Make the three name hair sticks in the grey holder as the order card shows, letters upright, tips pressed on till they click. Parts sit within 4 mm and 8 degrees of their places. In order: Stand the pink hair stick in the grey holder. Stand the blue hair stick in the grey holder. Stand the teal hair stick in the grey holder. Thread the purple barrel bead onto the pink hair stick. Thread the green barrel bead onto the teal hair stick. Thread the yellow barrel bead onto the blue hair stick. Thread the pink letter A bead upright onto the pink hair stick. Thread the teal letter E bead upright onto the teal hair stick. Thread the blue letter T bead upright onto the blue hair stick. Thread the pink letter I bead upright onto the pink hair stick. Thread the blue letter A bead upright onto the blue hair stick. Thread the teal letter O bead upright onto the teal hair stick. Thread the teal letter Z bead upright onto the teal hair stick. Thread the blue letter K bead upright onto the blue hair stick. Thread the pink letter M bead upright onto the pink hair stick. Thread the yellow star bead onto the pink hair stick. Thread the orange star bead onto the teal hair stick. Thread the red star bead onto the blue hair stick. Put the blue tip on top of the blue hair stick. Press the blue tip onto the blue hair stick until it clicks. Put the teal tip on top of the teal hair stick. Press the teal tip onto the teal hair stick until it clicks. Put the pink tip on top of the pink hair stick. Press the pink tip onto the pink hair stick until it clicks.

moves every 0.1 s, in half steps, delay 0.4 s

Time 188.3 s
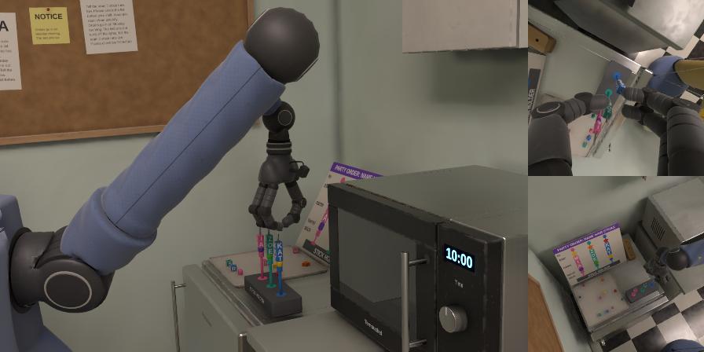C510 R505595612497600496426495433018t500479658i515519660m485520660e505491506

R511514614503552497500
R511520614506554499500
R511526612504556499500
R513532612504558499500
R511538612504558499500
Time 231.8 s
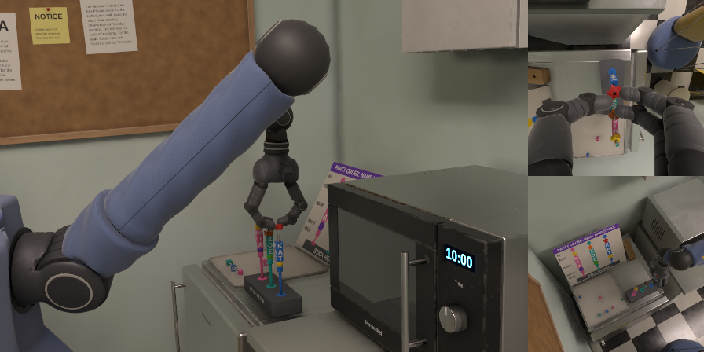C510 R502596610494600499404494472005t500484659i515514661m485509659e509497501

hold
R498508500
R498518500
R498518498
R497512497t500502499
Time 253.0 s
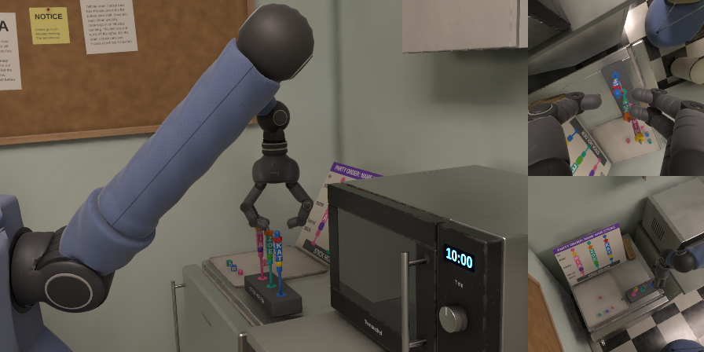C510 R503595608500600500401500512042t500467658i515532660m485531660e503491498

R496506482500528500500
R496512491500512500500
R498514498
R498510498
R498506498
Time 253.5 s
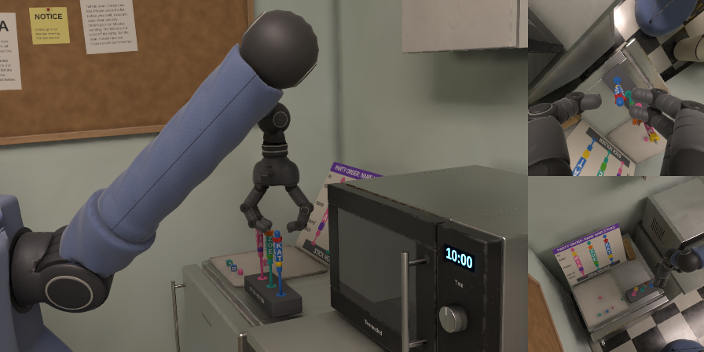C510 R503596604500600500407500537042t500467658i515532660m485531660e504494493

R498504498
R500502498
hold
R499496496
R499496496
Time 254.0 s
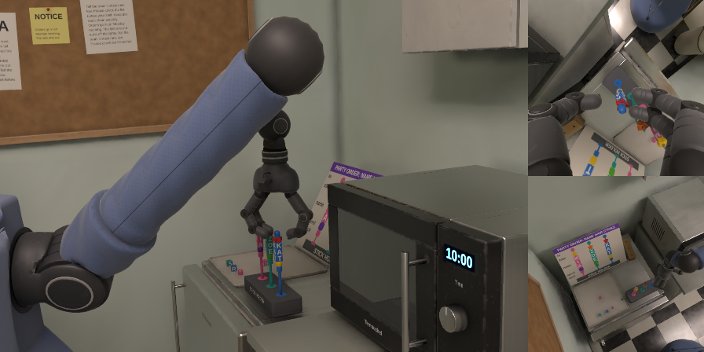C510 R503600602500600501411499546042t500467658i515532660m485531660e506496492

R502496498
R502498498
hold
R500498498
R500496498
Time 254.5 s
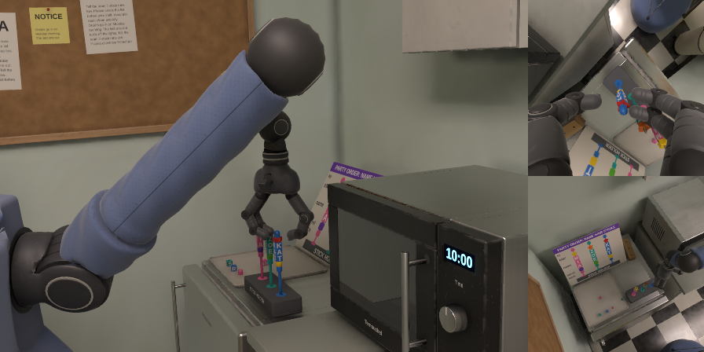C510 R504600602500600501411499545042t500467658i515532660m485531660e506497492

hold
hold
hold
hold
hold
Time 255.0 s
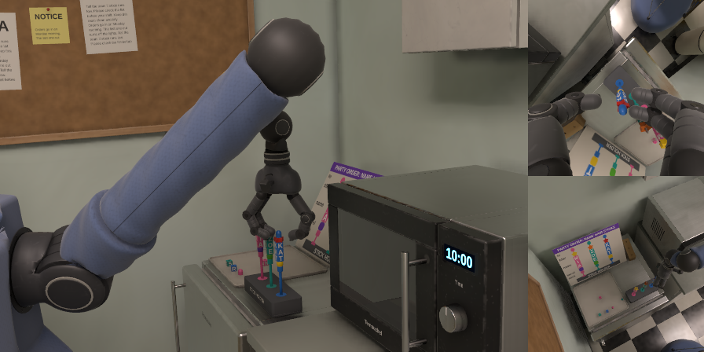C510 R504600602500600501411499545042t500467658i515532660m485531660e506497492

R496498499
R494496499
R494492499
R494488499
R494482499
R496480499
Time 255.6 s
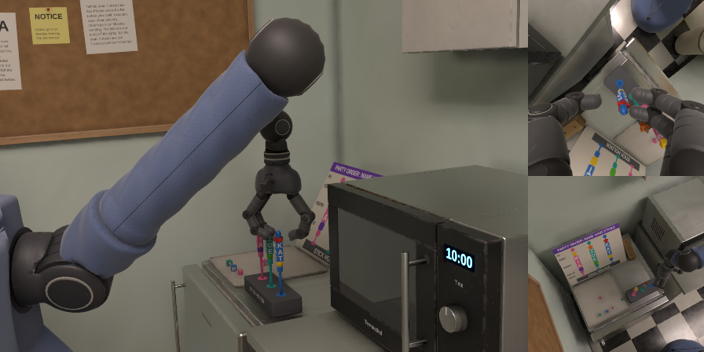C510 R504600602500600501411499545042t500467658i515532660m485531660e506497492

R498482498
R500484498
R500488498
R498492498
hold
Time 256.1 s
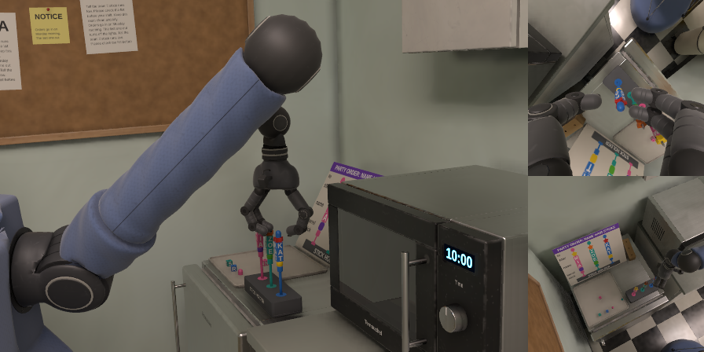C510 R503597602500600501411500545042t500467658i515532660m485531660e505495492

hold
hold
R508490519500478498500t500509500i500492500m500492500
R519484541500454498500t500512500i500488500m500488500e492476545
R525484556500436498500t500501500i500499500m500499500
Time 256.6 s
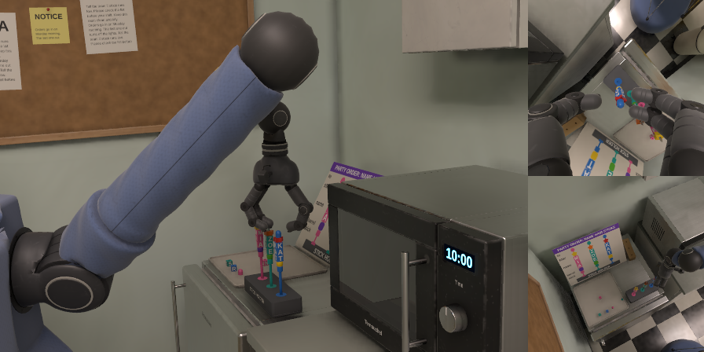C510 R503595602500600501411499545042t500467658i515532660m485531660e504494492

R523488558500426498500t500501499i500500499m500500499
R521494557500424498500t500501500i500496500m500496500
R517498556502424500500i500495500m500496500e516502554
R510500553502422500500t500504500i500495500m500496500e529518547
R505504550502422498500t500501500i500500499m500499500e519510547
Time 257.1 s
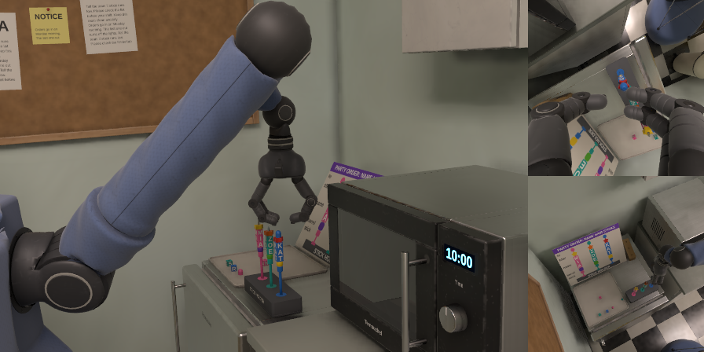C510 R508593612500600500401500510029t500474659i515525660m485525660e502490500

R499508549502424498500t500502499i500499499m500498499
R492508547502424498500t500499500i500500501m500500501e520514545
R489510543502422498500t500501499i500498500m500499500e526520541
R489514541502422498500t500501501i500499501m500499501
R484516540502424498500t500502500i500499500m500499500e507506541
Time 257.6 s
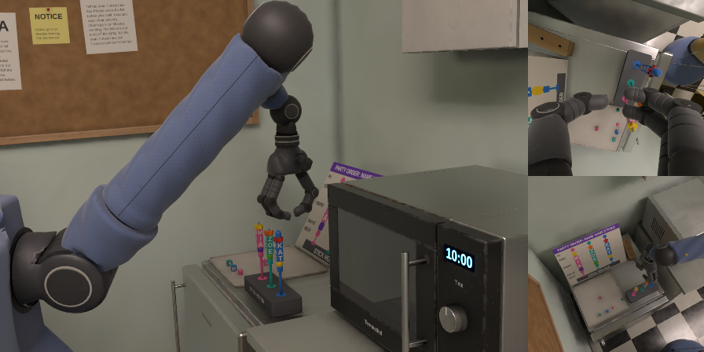C510 R512594627501600500419501441021t500477658i515521659m485521660e504488515

R480518537502424498500e523524538
R479520533500422498500e519520537
R478522532500422498500e502504536
R474522530500424498500e516518535
R470522529502424498500e524526534
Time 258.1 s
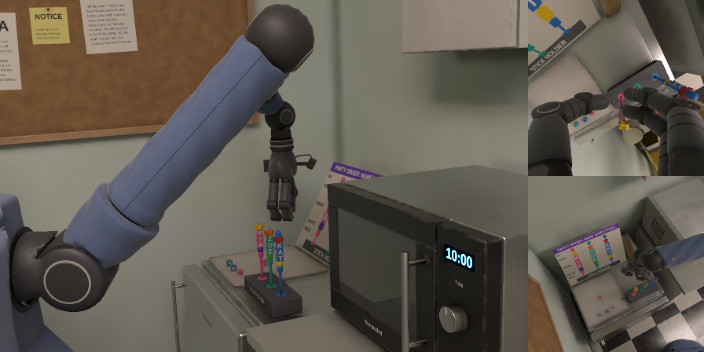C510 R509598639502600501479501402018t500479658i515520660m485520660e505488528

R471528525500424498500e511514532
R470528523500422498500
R468528522500422498500e503508532
R468530522500424498500e522528532
R468536520500424498500e520526532
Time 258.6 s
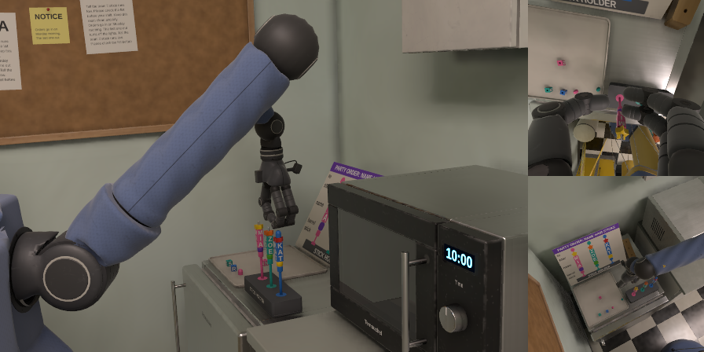C510 R503605648503600502549500413018t500479658i515520660m485520660e508492538

R467538518500424498500
R464540514500424498500
R464544512500422498500
R468552511499424496500
R473556508499428496500
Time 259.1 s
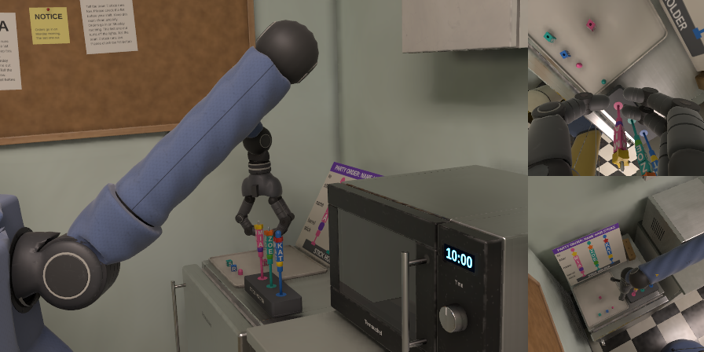C510 R495615654504600502595497468018t500479658i515520660m485520660e509494547

R482554504500444498500
R490544500500462500500
R495528497500480502500
R497514497
R498506498502500500500
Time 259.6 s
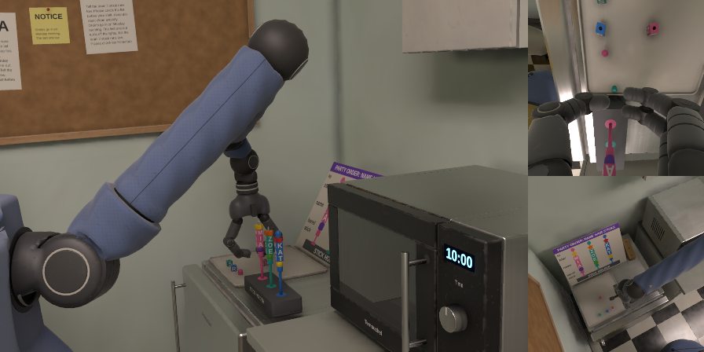C510 R487629658505600503593494537018t500479658i515520660m485520660e505493558

R498502498
hold
hold
hold
R502510500
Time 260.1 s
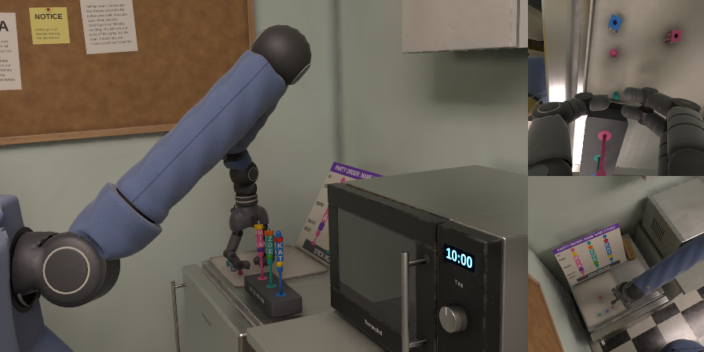C510 R486636658505600503587494548018t500479658i515520660m485520660e506495562

R504522499
R504528499
R500528498
R497524497
R498518498
R498508498
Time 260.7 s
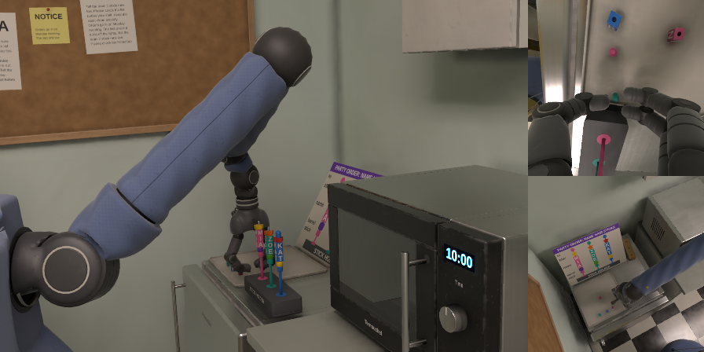C510 R487639658504600503588495548018t500479658i515520660m485520660e507497563

hold
hold
hold
Rt500504500i500495500m500495500
hold
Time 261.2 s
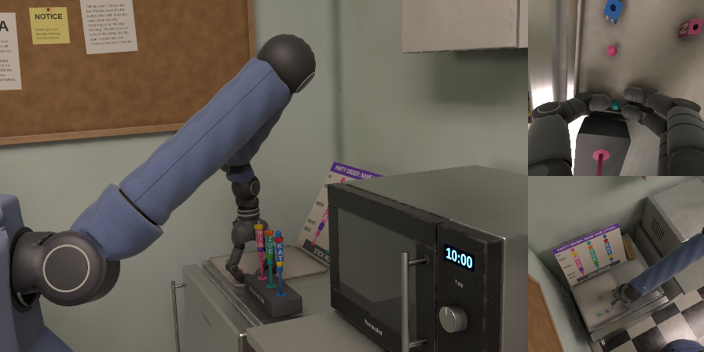C510 R487645658505600503588494548018t500479658i515520660m485520660e509500566

Ri500495500m500495500
Rt500503501i500495500m500495500
Rt500503500i500495500m500495500
Rt500504500i500495500m500495500
Rt500498500i500495500m500501500
Rt500501499i500499500m500498499
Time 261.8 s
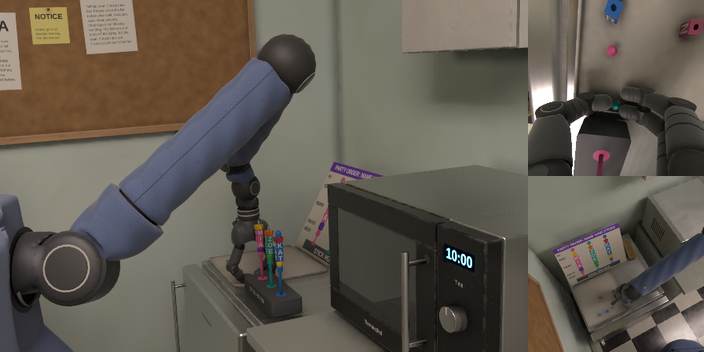C510 R487645658505600503588494548010t500483658i515515660m485515660e509500565

Rt500504497i500498498m500495497
Rt500508496i500497497m500493497
Rt500508495i500496497m500493496
Rt500509495i500496498m500491496
hold
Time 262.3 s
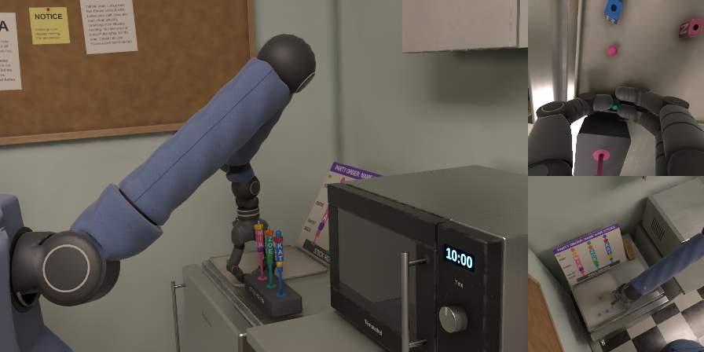C510 R487645658505600503587494548004t500484659i515508660m485513661e509500565

hold
hold
R500494498
R500490498
R498486498i500499500m500489495
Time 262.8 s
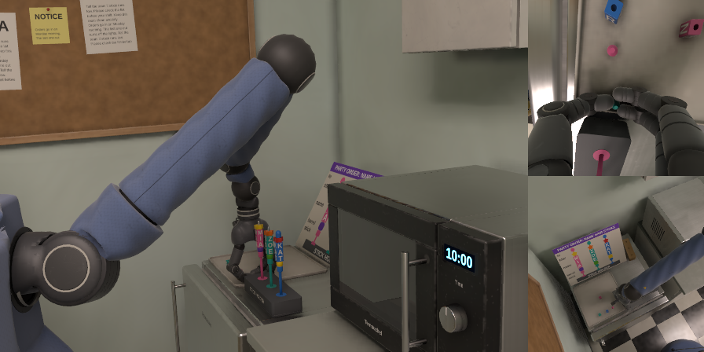C510 R487645658505600503588494548001t500485658i515504657m485513661e509500565

R498484498
R498480498
R498478498
R498476498
R500478498
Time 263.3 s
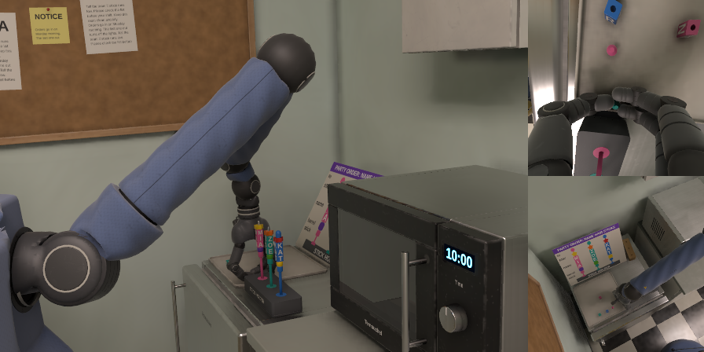C510 R487644658504600503588494548000t500486659i515503656m485513661e509499565

hold
R498494498
hold
hold
R500470498500522502500
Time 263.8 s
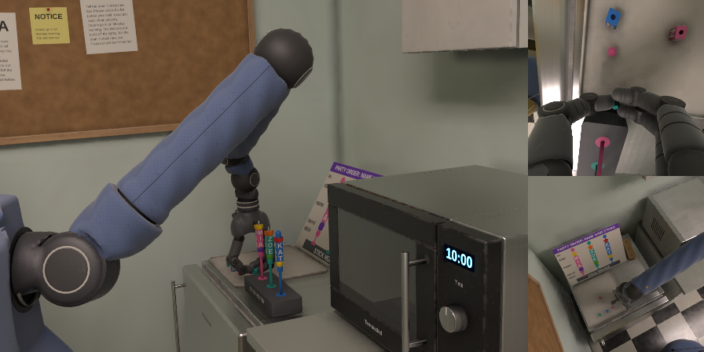C510 R487639658505600504588494548000t500486659i515503656m485513661e507497562

R504444499500546502500
R508430500503562503500
R512432499501572504500
R516436498501576504500
R518440500501576504500e512508481
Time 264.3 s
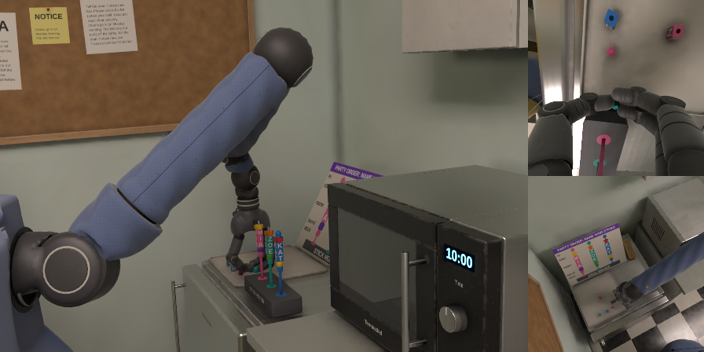C510 R487638658504600503588495546000t500486659i515503656m485513661e507496561

R520446498501576504500
R523450495501576504500
R523452493499576504500
R525452492498576502500
R524456488498576502500
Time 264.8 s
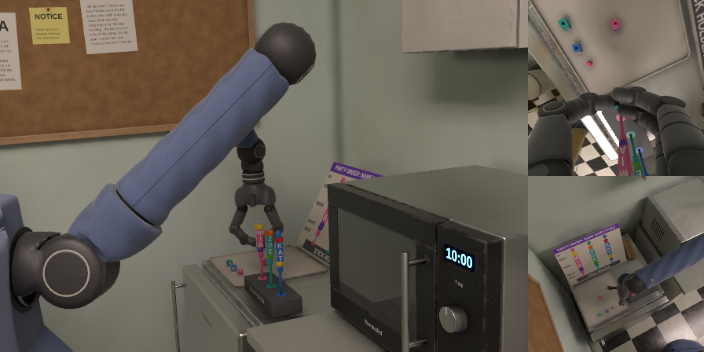C510 R491619658502600503598498478000t500486659i515503656m485513661e509495553

R524458486498578502500
R522458481498578502500
R519458477498576502500e491486477
R514460472498576502500e486482474
R509460467497576503500e494488473
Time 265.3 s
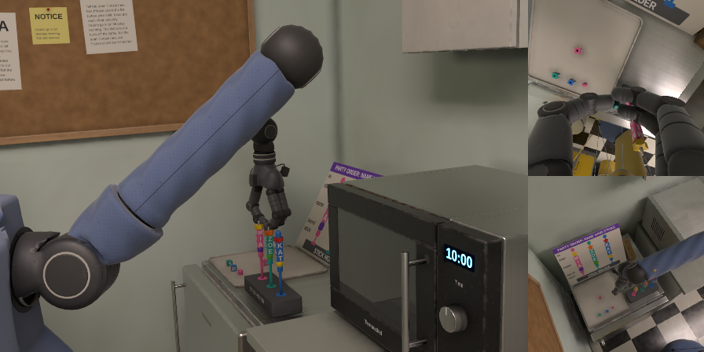C510 R498607657500600502558502419000t500486659i515503656m485513661e511497547

R504464464497576503500e485480471
R499466461497576503500e489484468
R493466459497576503500e500500465
R488468456497576503500e487486462
R484470454497576503500t500508496m500488494e483482463
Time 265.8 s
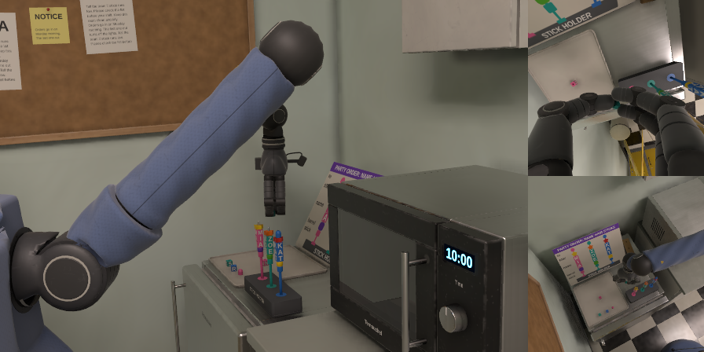C510 R503597650498600502489501401000t500486659i515503656m485513661e510494539

R477466454496578501500e491492461
R475470452495578503500e483486459
R474474448495576503500e484488456
R469480443495574503500e504506454
R469490445495570503500e502508454
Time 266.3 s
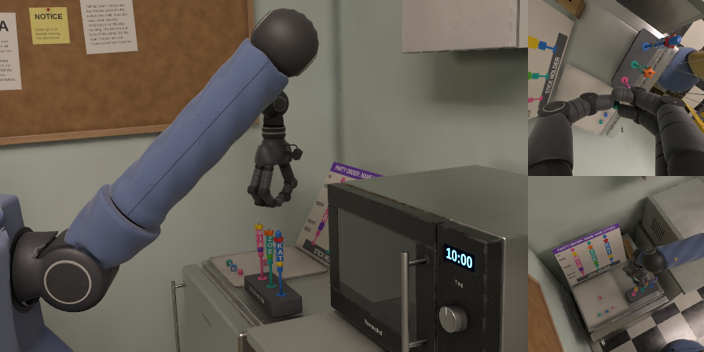C510 R501588639496600501426498433000t500486659i515503656m485513661e507490527

R480512464497554503500e493498471
R490530482496534501500e504504491
R494528493498516500500e515514503
R498518498
R499506496
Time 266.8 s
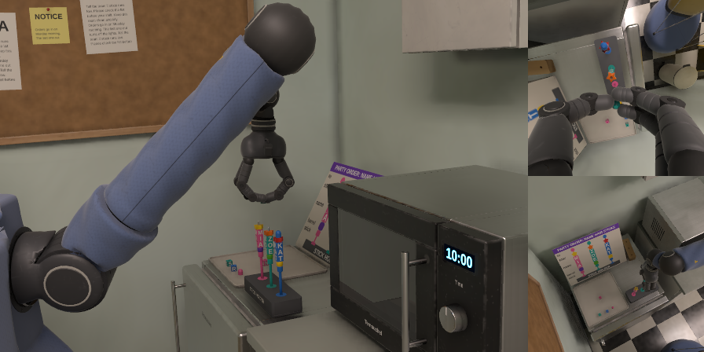C510 R495583626495600501400495497000t500486659i515503656m485513661e504489514

R497500497
hold
hold
hold
hold
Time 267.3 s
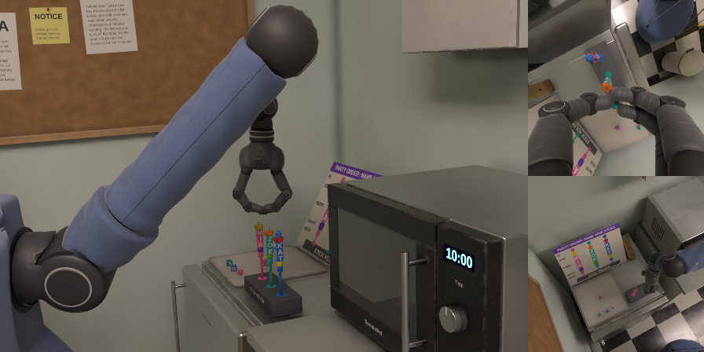C510 R494590624494600500401494513000t500486659i515503656m485513661e506490512

R510502490
R520508481
R518516482
R510522490
R503520495
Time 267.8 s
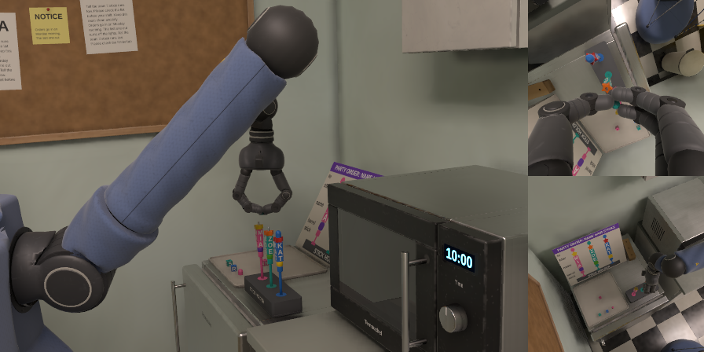C510 R494590623494600500401494513000t500486659i515503656m485513661e506490512

R500512498
R498504498
R497500497
R497500497
R498498498
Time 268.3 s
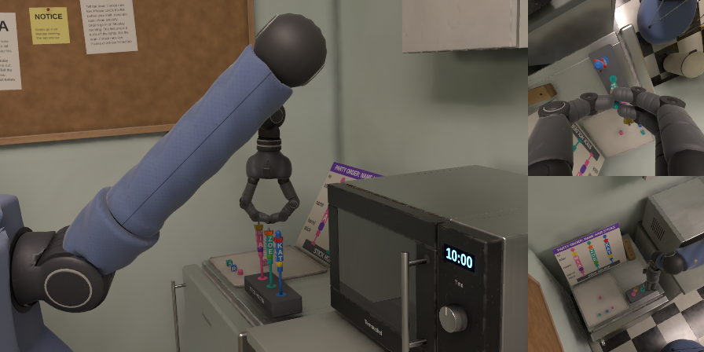C510 R498595621494600500401494513000t500486659i515503656m485513661e509494510

hold
hold
R498500498
R497502497
R497504497
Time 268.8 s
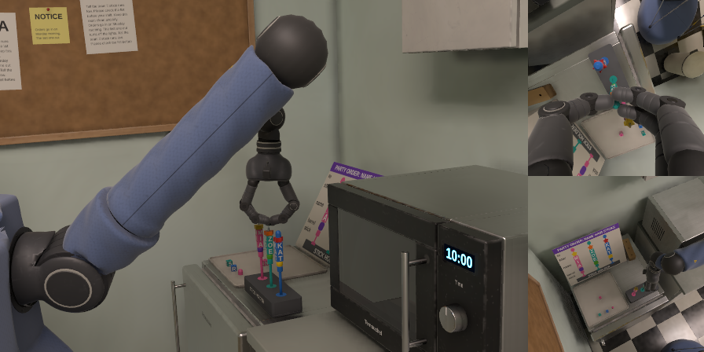C510 R498596621494600500401494513000t500486659i515503656m485513661e509494510

R498504498
R498504498
R498502498
hold
hold
R498500498
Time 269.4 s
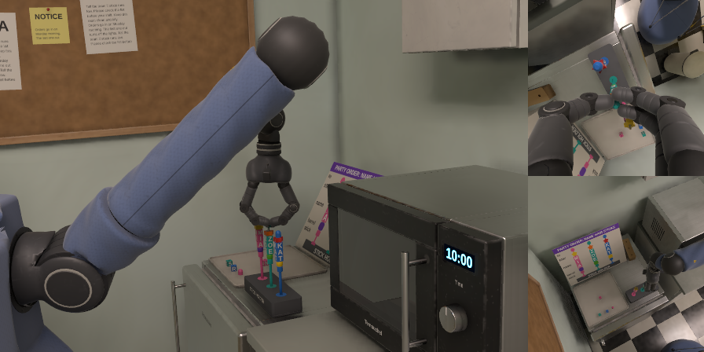C510 R498597620494600500401494513000t500486659i515503656m485513661e510495510

R498502498
R498504498
R497506497
R497508497
R498508498
R498508498
hold
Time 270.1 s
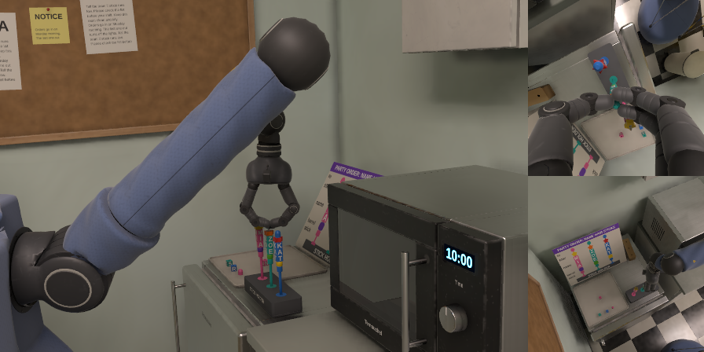C510 R498598621495600500401495513000t500486659i515503656m485513661e510496511

hold
hold
hold
R497500497t500506498i500501501m500489494
Rt500504499m500492496
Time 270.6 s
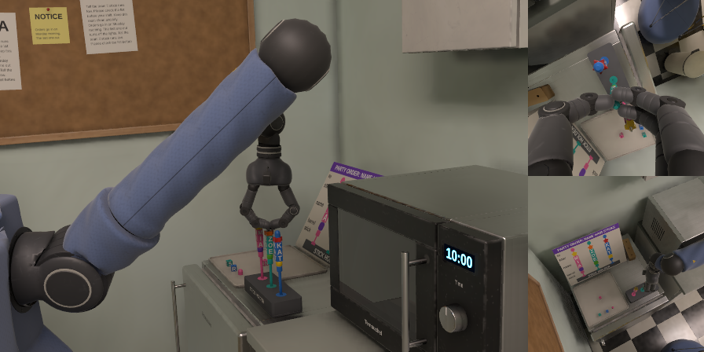C510 R498599621495600500401495513000t500486658i515503656m485514661e511496511

Rt500501499m500497499
R498498498t500499499i500500499m500501500
Rt500498499i500502499m500502500
Rt500497500i500504500m500504500
Rt500496500i500505500m500505500
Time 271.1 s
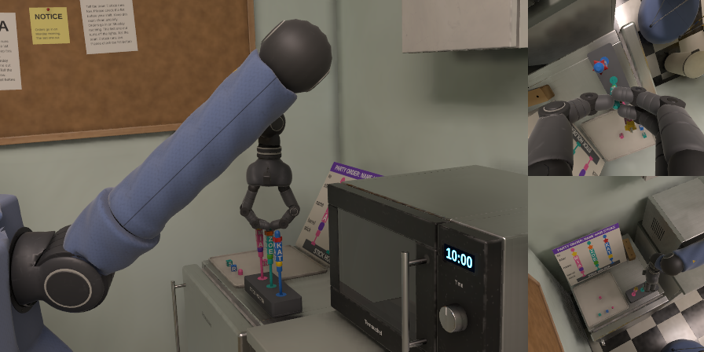C510 R498599620495600500401495513000t500486659i515503657m485513661e511496511

Rt500489500i500517502m500511499
Ri500518502
Rt500493501i500514503
Rt500498500i500507502m500502500
hold
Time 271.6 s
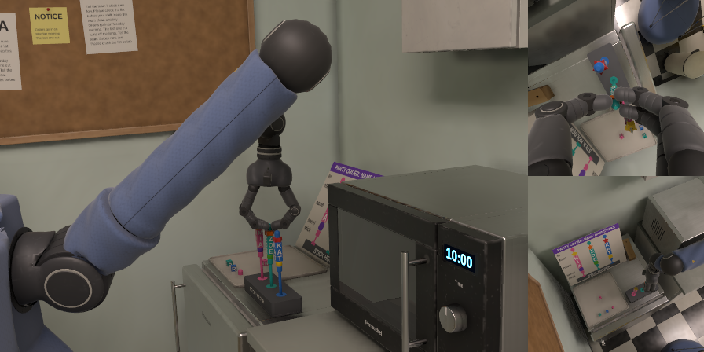C510 R498600621494600500401494513007t500482659i515507657m485517661e511496511

hold
R498500498t500498500i500504500m500502500
R497512505499500496500t500494500i500507500m500506500
R498526511500500492500
R498546511500500492500
R497560507501500494500
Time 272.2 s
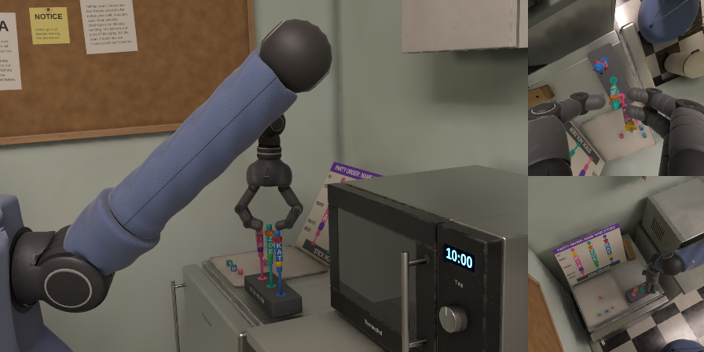C510 R498599621494600500401494513030t500473658i515525660m485526660e511496511

R498566502
R498562498
R498546498e524528507
R495532497e515520505
R497520497e511514504
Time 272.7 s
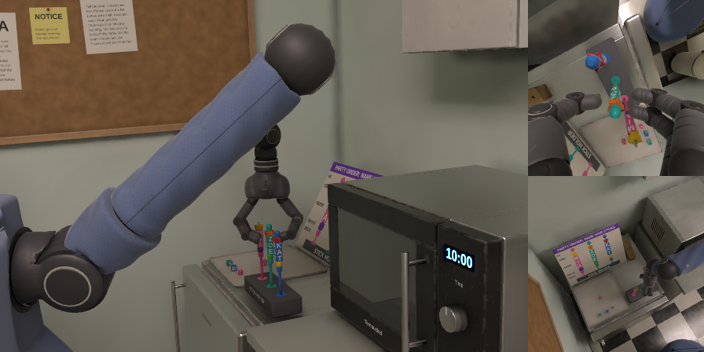C510 R498608623499600499401499513041t500467658i515531660m485531660e514498517

R498512498
R498508498
R498508498
R498508498
R498510498
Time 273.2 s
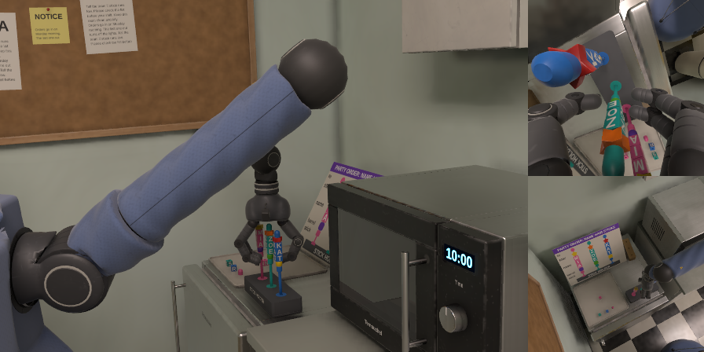C510 R498622623500600500401500513042t500467658i515532660m485532660e518504520

R498512498
R500512498
hold
hold
R497512497
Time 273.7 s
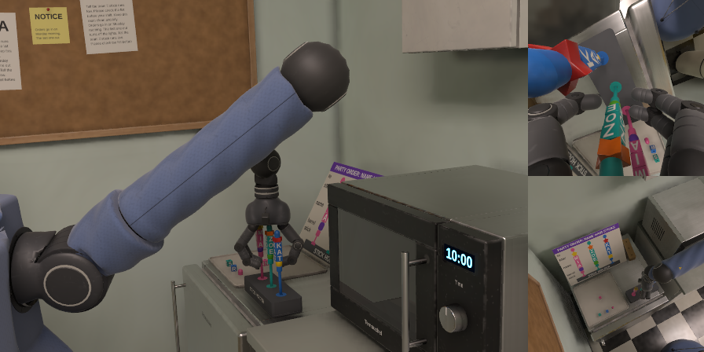C510 R498624623500600500401500513042t500467658i515532660m485532660e519505520

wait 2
R497508497
R497504497
R500502498
R498500498
R497498497
R497494497
